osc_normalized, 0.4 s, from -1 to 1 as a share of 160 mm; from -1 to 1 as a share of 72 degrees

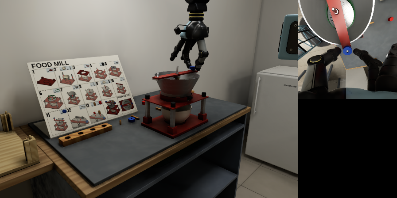R 483 -204 258, 0 -1 -100, 82 -57 1, 36, tips 0 -31 176, 30 124 157, 0 29 178, -30 125 157. Base. Camera 175 722 393, 47 -83 -29, -87 -50 0

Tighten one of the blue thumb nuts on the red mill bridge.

[0.004, 0.003, -0.012, -0.001, 0.001, 0.662, 0.52, 0.000, 0.000, 0.000, 0.000, 0.000, 0.000, 0.000, 0.000, 0.000, 0.000, 0.000, 0.000, 0.000, 0.000, 0.000]
